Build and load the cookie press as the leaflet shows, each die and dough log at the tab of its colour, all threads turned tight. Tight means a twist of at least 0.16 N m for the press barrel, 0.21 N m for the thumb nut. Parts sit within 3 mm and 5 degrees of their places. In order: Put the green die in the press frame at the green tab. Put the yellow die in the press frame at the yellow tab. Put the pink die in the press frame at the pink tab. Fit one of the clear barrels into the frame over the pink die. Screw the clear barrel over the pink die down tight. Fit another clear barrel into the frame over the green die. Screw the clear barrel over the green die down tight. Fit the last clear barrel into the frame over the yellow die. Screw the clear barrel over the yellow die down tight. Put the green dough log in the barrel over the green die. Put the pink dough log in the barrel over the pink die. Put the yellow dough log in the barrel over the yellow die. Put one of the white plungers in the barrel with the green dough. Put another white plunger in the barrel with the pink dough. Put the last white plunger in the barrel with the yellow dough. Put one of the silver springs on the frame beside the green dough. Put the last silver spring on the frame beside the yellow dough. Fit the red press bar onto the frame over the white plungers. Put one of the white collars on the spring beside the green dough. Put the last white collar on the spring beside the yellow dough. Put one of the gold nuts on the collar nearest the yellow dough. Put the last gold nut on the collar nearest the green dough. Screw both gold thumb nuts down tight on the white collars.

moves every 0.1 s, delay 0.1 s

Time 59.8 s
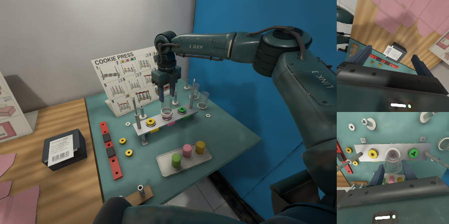C541 R496584370499600501574500568048e560525330 L386555296501600501425500566110e369521226 E481541

hold
R500507500
R500514499501500500500
R500513499
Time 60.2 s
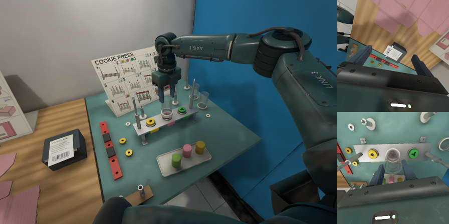C541 R496586370499600501574500567048e560525330 L386555296501600501425500566110e369521226 E481541

R500508500500504500500
R500503500500523500500
R500502500500543500500
R500502500500552500500
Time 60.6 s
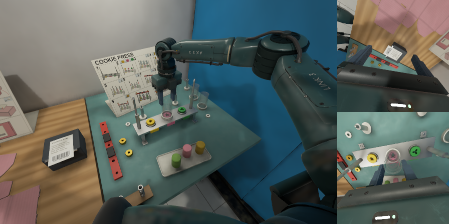C541 R496589370499600502588500548048e560527330 L386555296501600501425500566110e369521226 E481541

R500502500500554500500e498494499
R500502500500555500500
R500502500500555501500
R500502500500555501500
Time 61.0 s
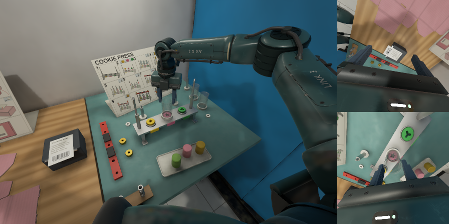C541 R496589370500600502595501469048e559525330 L386555296501600501425500566110e369521226 E481541

R500502500500555501500
R500502500500555501500e499494499
R500502500500555501500
R500502500500554501500
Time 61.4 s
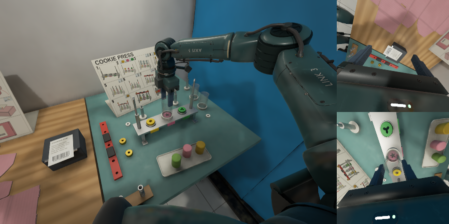C541 R496589370499600501542501409048e559523329 L386555296501600501425500566110e369521226 E481541

R500502500500554501500
R500501500500554500500
R500501500500555500500e496493499
R500501500500555500500
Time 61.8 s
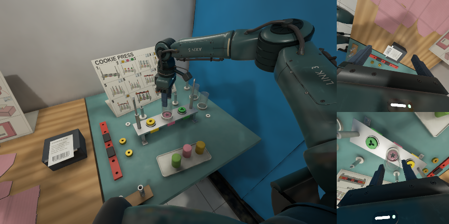C541 R496589370499600501462501408048e558521329 L386555296501600501425500566110e369521226 E481541

R500501500500554500500
R500501500500555500500
R500501500500555501500e496491498
R500501500500554501500
